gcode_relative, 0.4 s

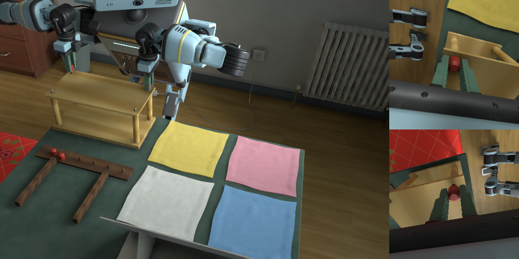R 362 -185 196, 1 0 -100, -100 -1 -1, 20. L 352 139 183, 0 1 -100, 100 5 0, 20. Base. Camera 1453 595 981, -74 -18 -65, -29 96 7

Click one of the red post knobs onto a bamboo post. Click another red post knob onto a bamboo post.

T1 G91 G1 X-0.2 Y-0.1 Z-7.2 A0.0 B0.0 C0.0 S0.3
T2 G91 G1 X0.0 Y0.0 Z0.0 A0.0 B0.0 C0.0 S0.1
